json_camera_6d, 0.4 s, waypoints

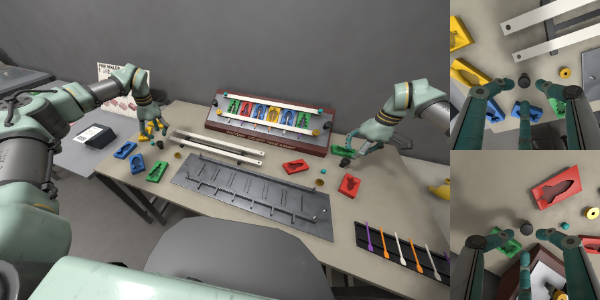R 526 7 602, 0 69 73, -99 -12 11, 42, tips 0 -29 147, 25 15 147, -25 15 147. L -307 -79 684, 0 69 73, 99 12 -11, 41, tips 0 29 147, 25 -15 147, -25 -14 147. Base. Camera 539, 0 -68 -73
{"right": {"position": [0.526, 0.007, 0.602], "rotation": [-0.161, 0.718, -0.678, -0.987, -0.117, 0.110], "gripper": 0.042, "thumb": [0.000, -0.029, 0.147], "index": [0.025, 0.015, 0.147], "middle": [-0.025, 0.015, 0.147]}, "left": {"position": [-0.307, -0.079, 0.684], "rotation": [0.161, -0.718, 0.678, 0.987, 0.117, -0.111], "gripper": 0.041, "thumb": [0.000, 0.029, 0.147], "index": [0.025, -0.015, 0.147], "middle": [-0.025, -0.014, 0.147]}, "base": [0.000, 0.000, 0.000]}

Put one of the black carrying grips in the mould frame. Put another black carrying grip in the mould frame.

{"right": {"position": [0.521, 0.040, 0.636], "rotation": [-0.162, 0.719, -0.676, -0.987, -0.118, 0.111], "gripper": 0.042, "thumb": [0.000, -0.030, 0.147], "index": [0.026, 0.014, 0.147], "middle": [-0.026, 0.014, 0.147]}, "left": {"position": [-0.315, -0.043, 0.712], "rotation": [0.161, -0.720, 0.675, 0.987, 0.117, -0.111], "gripper": 0.041, "thumb": [0.000, 0.029, 0.147], "index": [0.025, -0.014, 0.147], "middle": [-0.025, -0.015, 0.147]}, "base": [0.000, 0.000, 0.000]}
